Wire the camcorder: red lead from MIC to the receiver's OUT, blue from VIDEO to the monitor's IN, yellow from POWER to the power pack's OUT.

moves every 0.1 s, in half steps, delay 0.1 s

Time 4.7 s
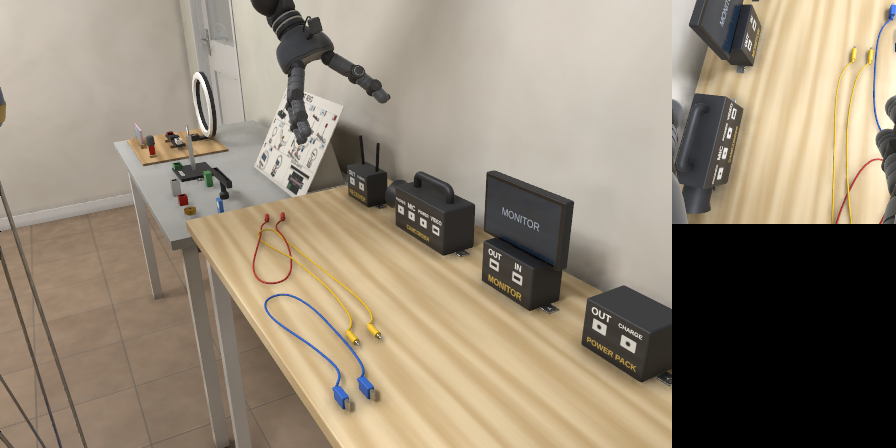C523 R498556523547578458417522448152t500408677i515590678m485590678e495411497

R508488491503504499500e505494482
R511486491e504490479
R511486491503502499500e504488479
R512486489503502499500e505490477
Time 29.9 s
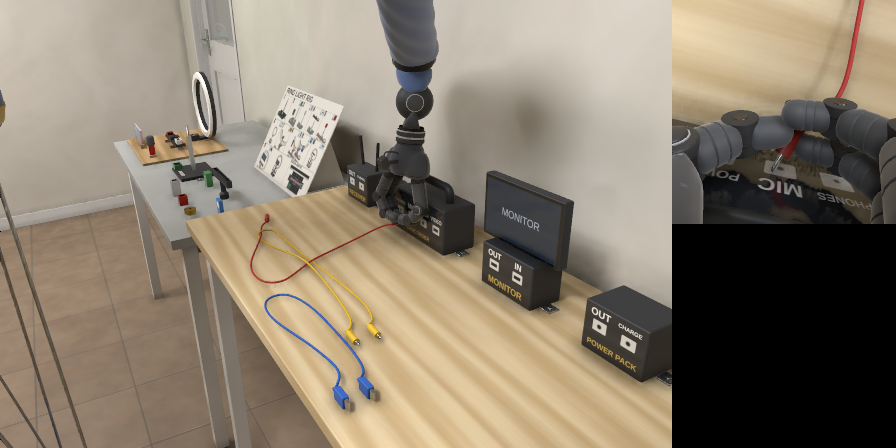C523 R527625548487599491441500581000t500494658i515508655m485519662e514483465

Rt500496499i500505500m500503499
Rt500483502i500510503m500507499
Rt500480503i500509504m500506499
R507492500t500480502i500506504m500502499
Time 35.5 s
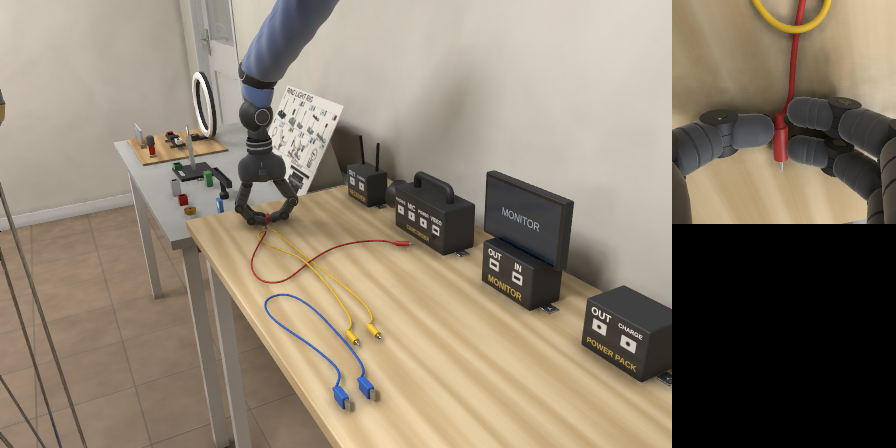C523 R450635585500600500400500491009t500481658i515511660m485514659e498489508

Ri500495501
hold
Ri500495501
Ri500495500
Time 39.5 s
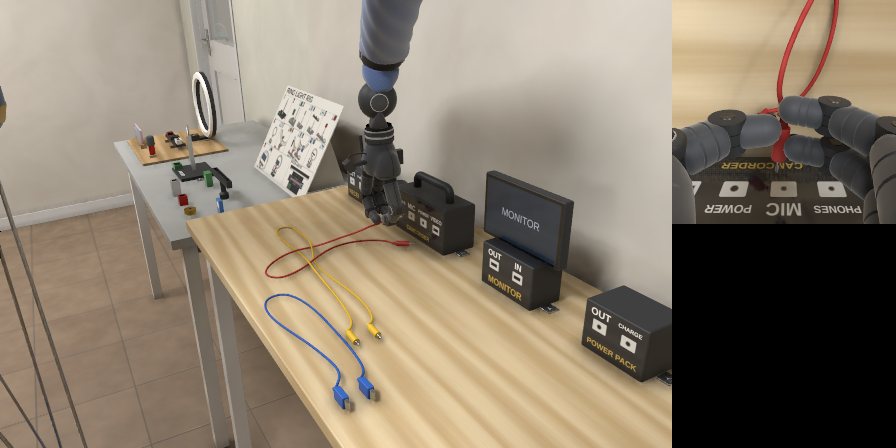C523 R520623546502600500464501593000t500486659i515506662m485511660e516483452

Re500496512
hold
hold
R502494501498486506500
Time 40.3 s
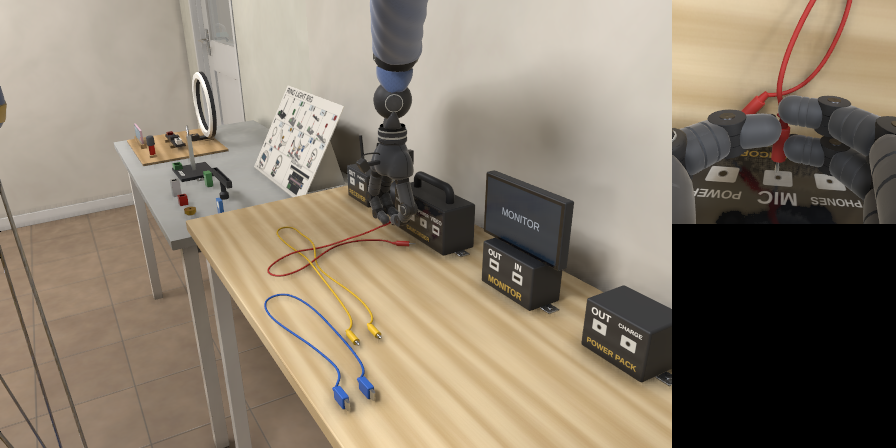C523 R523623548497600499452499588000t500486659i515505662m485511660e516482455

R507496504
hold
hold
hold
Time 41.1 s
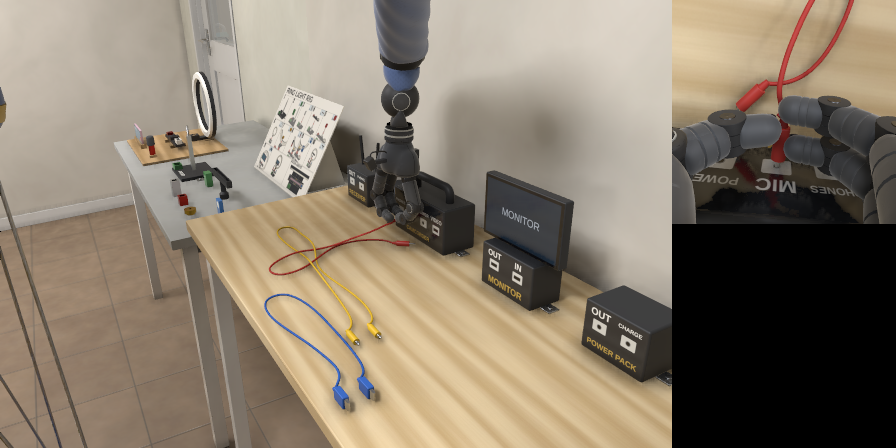C523 R525623549496600498451499587000t500486659i515505662m485511660e515483457

R514496507
R516494508
R508496506
R502496504
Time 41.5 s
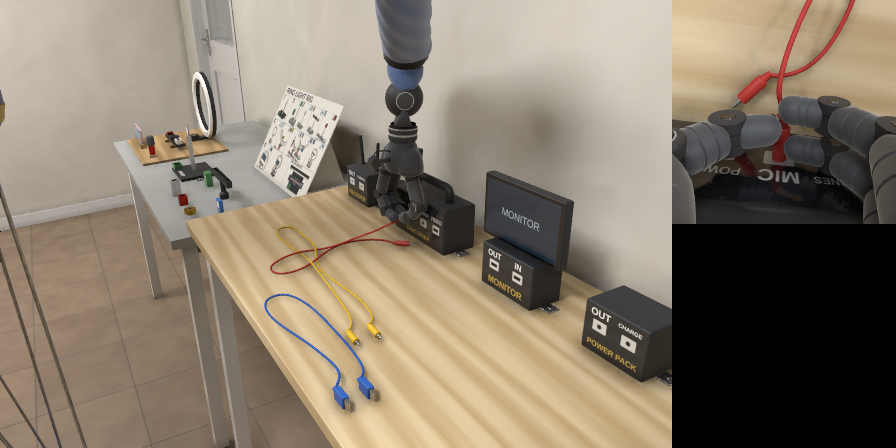C523 R527623549496600498451500587000t500486659i515505662m485511660e515483457

R499496502
R497496501
hold
Rm500480488
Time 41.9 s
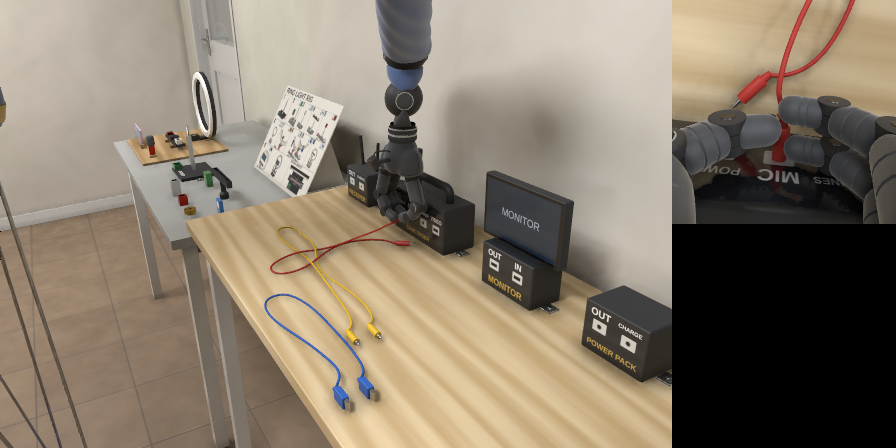C523 R527623549496600498451499587000t500486659i515505662m485511660e515483457

Rt500516489i500487490m500487492
Rt500503497i500503496m500499497
R499496502t500493500i500514498m500508499
Rt500491501i500514498m500510500
Rt500491501i500512499m500510501
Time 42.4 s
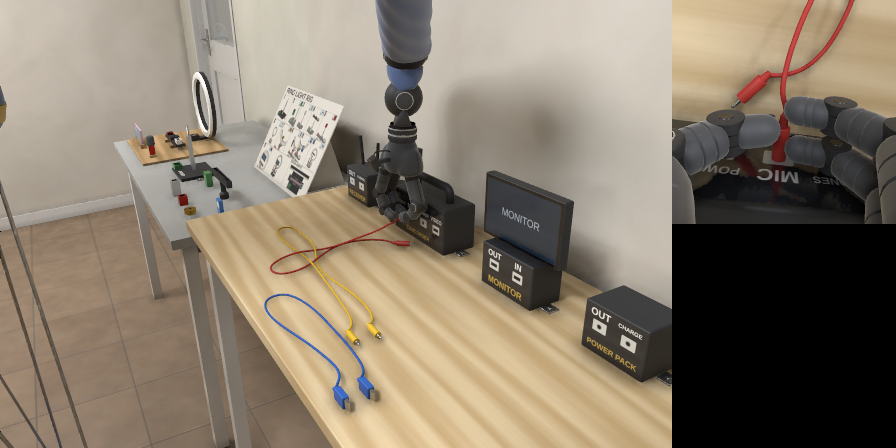C523 R527623550496600499451499587008t500483658i515513660m485514659e515483457

Rt500496500i500505500m500505501
R495492497m500501500
R489470495t500501500
R477450492t500503500i500497501m500497500
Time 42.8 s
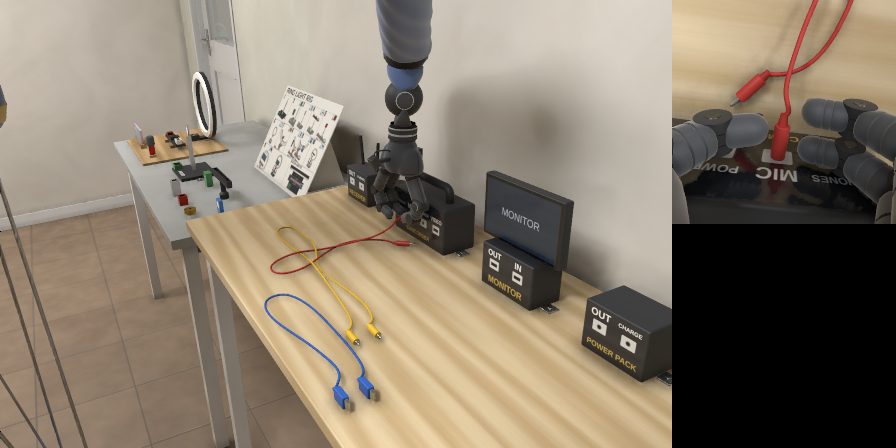C523 R527622550496600498451499587022t500477659i515521659m485521660e516482456

R449454483501506498500t500505499i500499500m500498499
R423476478499516497500t500502500i500498500m500498500e503494478
R422512491499532497500t500503498i500497499m500497499e498514499
R432540513501546496500t500498500i500500501m500500501e494532520
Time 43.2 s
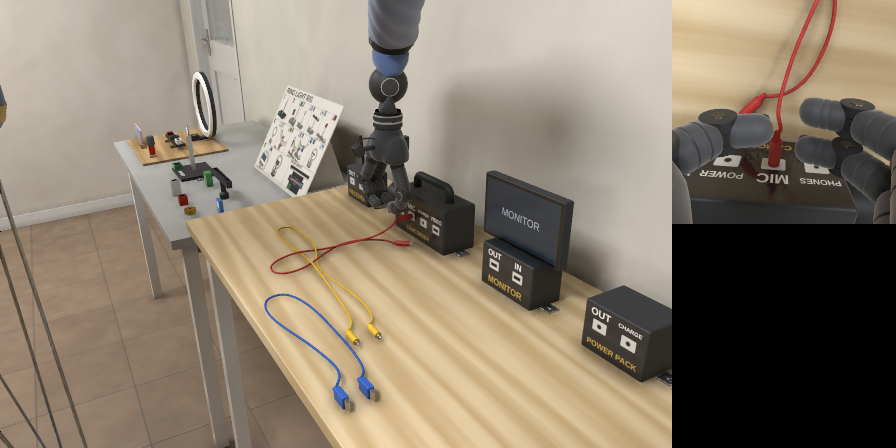C523 R515615546498600499458500591016t500481658i515519660m485519660e516480451

R447546518501542498500t500499500i500499500
R464532515501530498500t500499501
R482512505501516498500t500500501
hold
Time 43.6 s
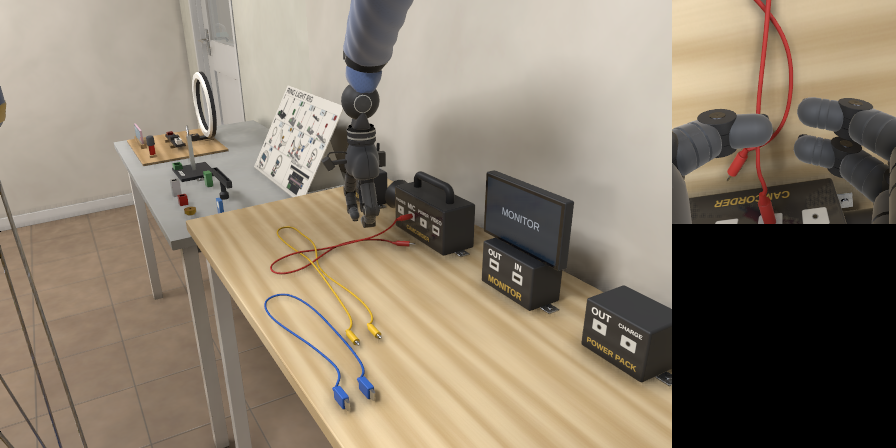C523 R506624550500600500484500599016t500480658i515518660m485519660e515485455

R497496498
hold
hold
hold
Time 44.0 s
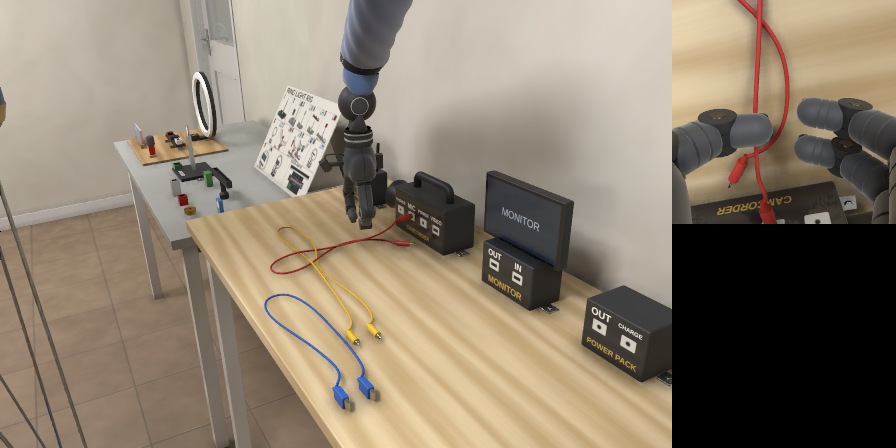C523 R506624550500600500485500599016t500480659i515518660m485519660e515486454

hold
R497496501
hold
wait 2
R498516499
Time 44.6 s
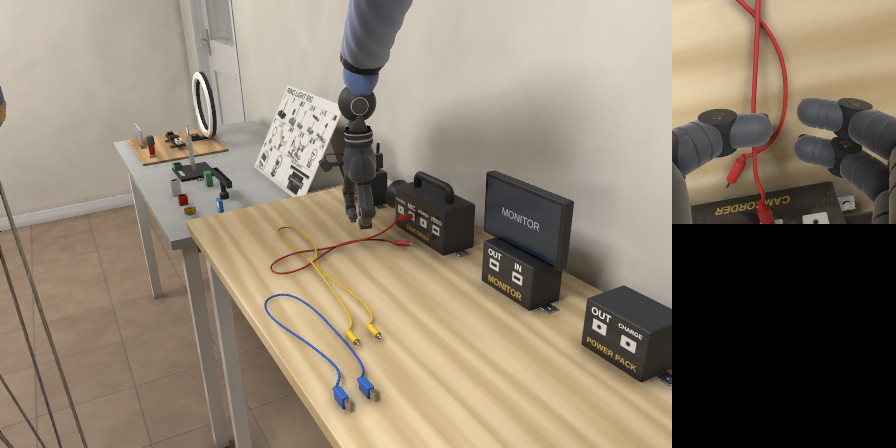C523 R506624550500600500485500599016t500480659i515518660m485519660e515486455

R497536498
R497542498
R498534499500498500500
R498526499
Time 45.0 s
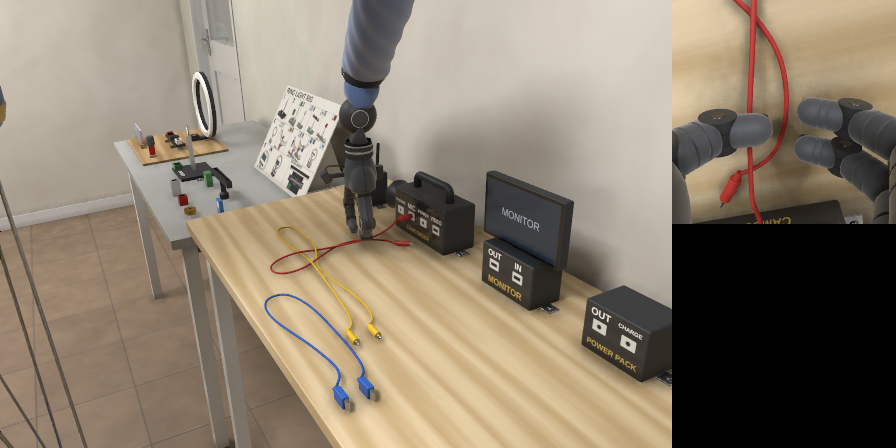C523 R506632550499600500485500599016t500480659i515518660m485519660e514490457

R498516499
R497506498
hold
Rt500504500i500496500m500495499
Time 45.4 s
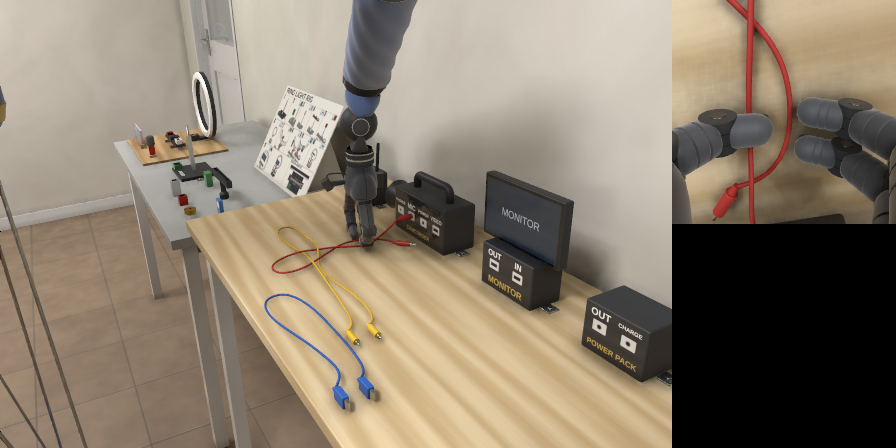C523 R506634550500600500484500599016t500480658i515518660m485519660e514491457

Ri500495500
R496502499t500504500m500495500
Rt500499500i500495500m500495500
Rt500498501i500495501
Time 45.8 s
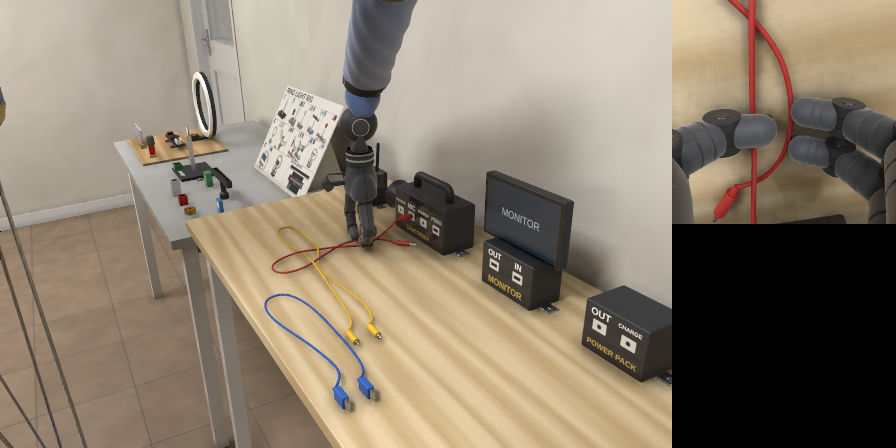C523 R506635550500600500484500599008t500483658i515513660m485513660e514491457

Ri500495500m500495500
Ri500495500m500496500
Ri500495500m500495500
Ri500495500m500495500
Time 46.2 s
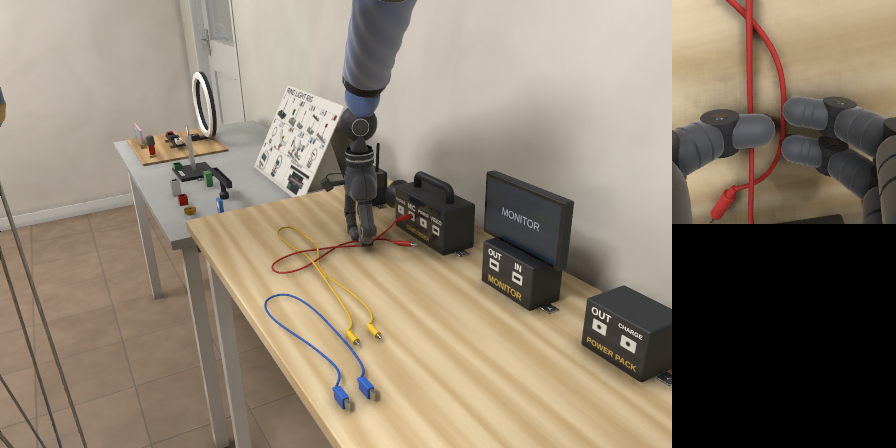C523 R506635550500600500484500599003t500482658i515507660m485508660e514491458

Ri500495500m500496500
Rt500501500i500500501m500501500
Rt500505499i500498499m500498499
Rt500508497i500496497m500496497
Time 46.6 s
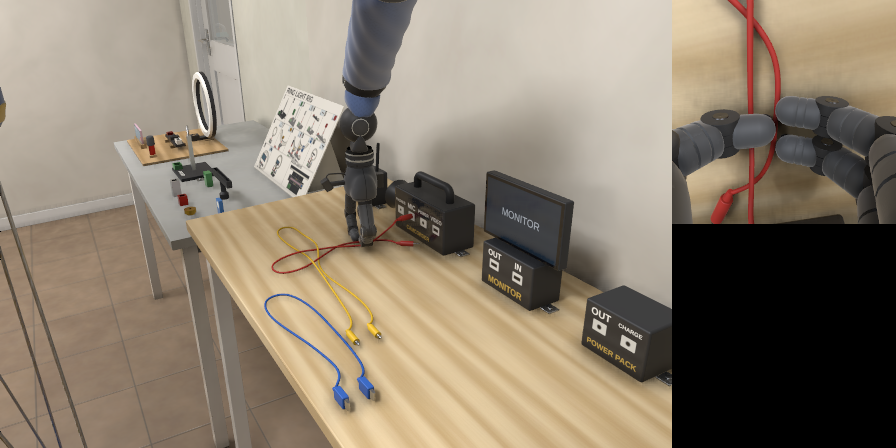C523 R506635550500600500484500599000t500483658i515504660m485506659e514491458

R497500498t500510496i500494496m500493497
Ri500494497m500494497
Rt500507497i500494497
Rt500507497m500495498
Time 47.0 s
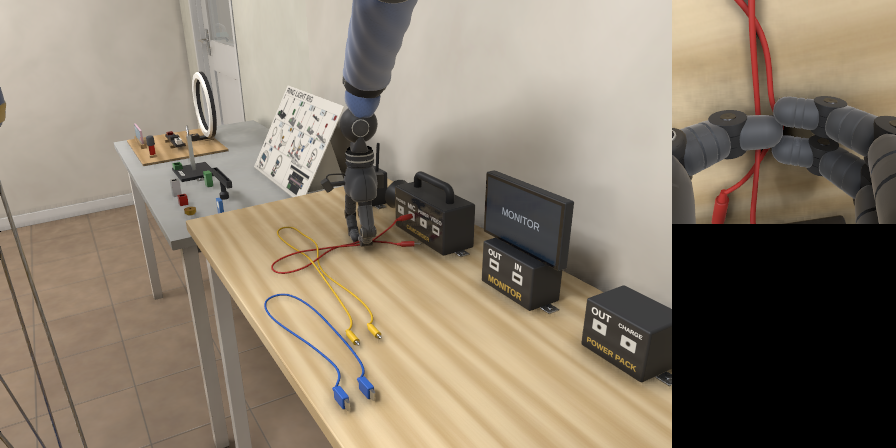C523 R506635550500600500484500599000t500487657i515502659m485502658e514491457

hold
Ri500494497
R495492504t500507497
R491484511500496500500e500492514
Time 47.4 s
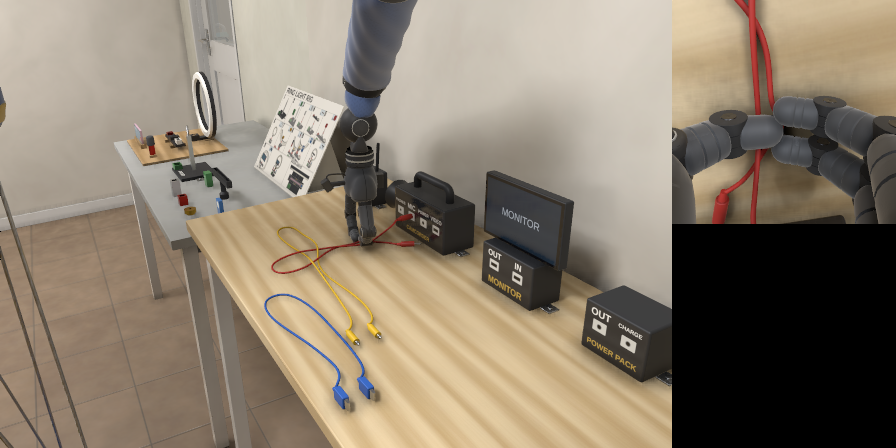C523 R506634550500600500484500599000t500488657i515502659m485502659e514491457

R481486528500490500500t500508496m500494497
R472492546500486500500i500493496
R466498555498484499500
R466496559499482497500
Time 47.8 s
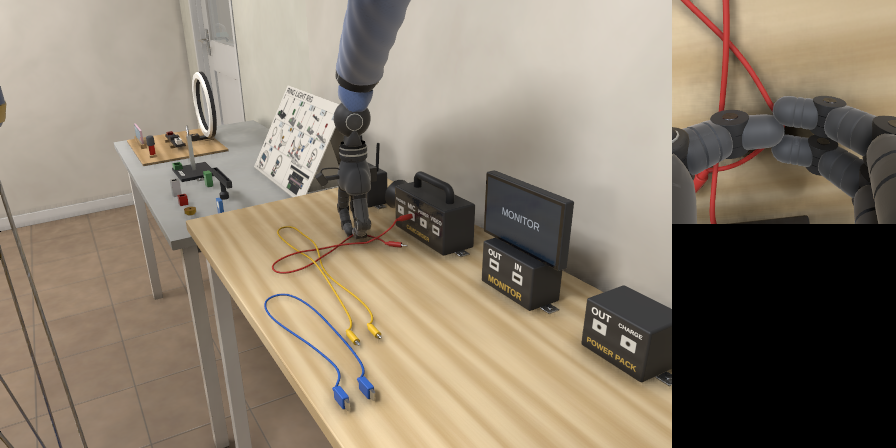C523 R501633559500600500475500597000t500488658i515502659m485502659e513491466

R467496557501482498500
R462496554500482500500e485506559
R457498543500486500500e485504555
R452498536500490500500
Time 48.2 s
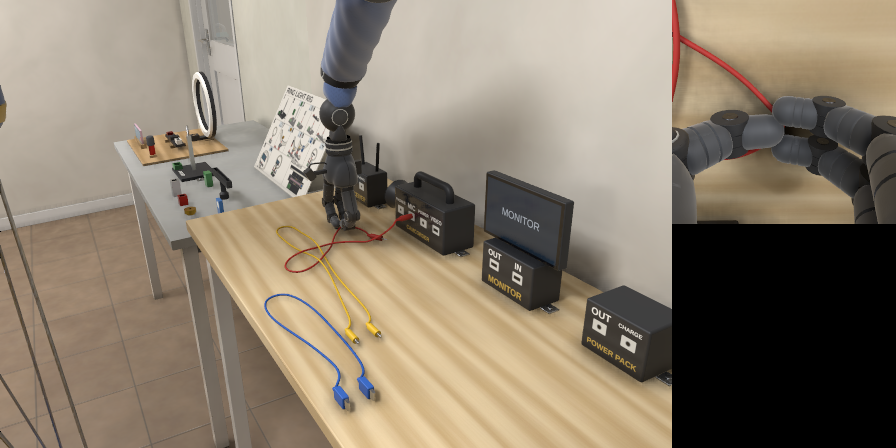C523 R493633570500600499463500593000t500488658i515501659m485502659e510492478

R450496522
R447496515
R453498510
R462498506i500494497
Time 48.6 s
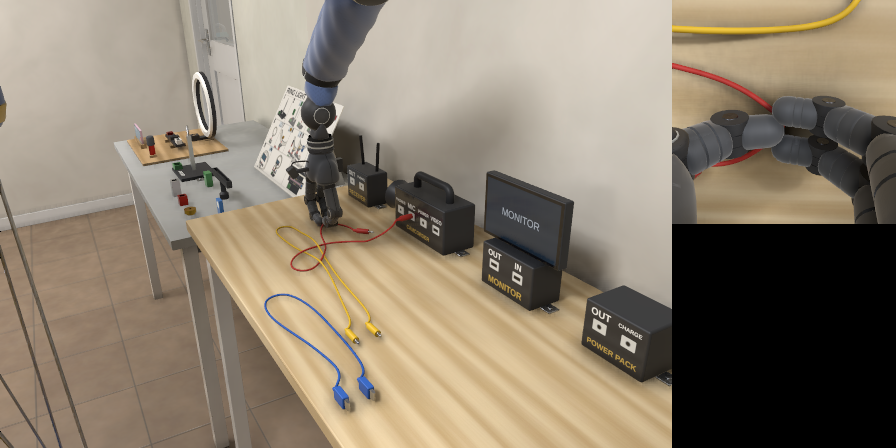C523 R483633574500600500461500592000t500488658i515501659m485502659e508494483

R479500503t500503497i500501498m500500498
Rt500494500i500512500m500512500
R498500499t500488501i500520501m500519501
Rt500487502i500520502m500519502
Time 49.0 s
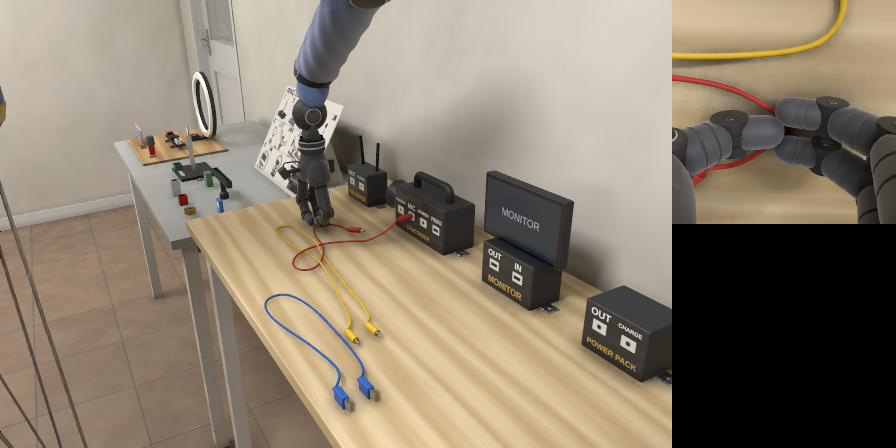C523 R481634575500600500461500592005t500484657i515511659m485511659e507494484

R497496498t500492501i500512501
R497494498m500505500
R498484499
R497476501
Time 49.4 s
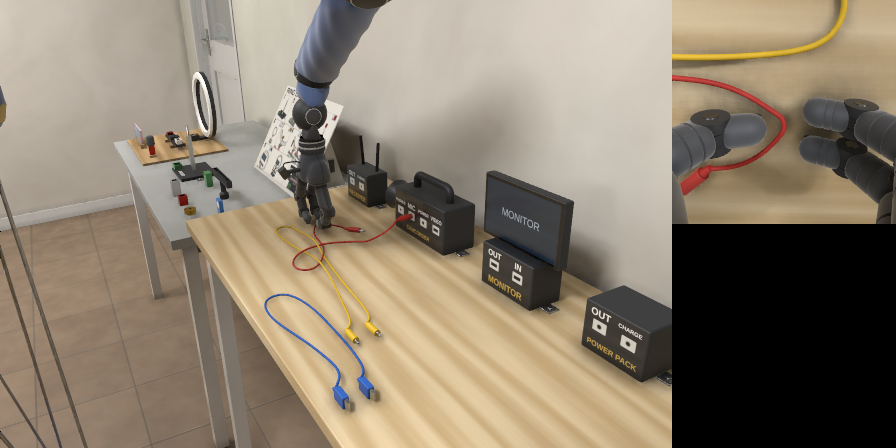C523 R481633574500600500461500592025t500476658i515523660m485523660e508494484

R497468501
R497464501e504480501
R497464501
R497472501
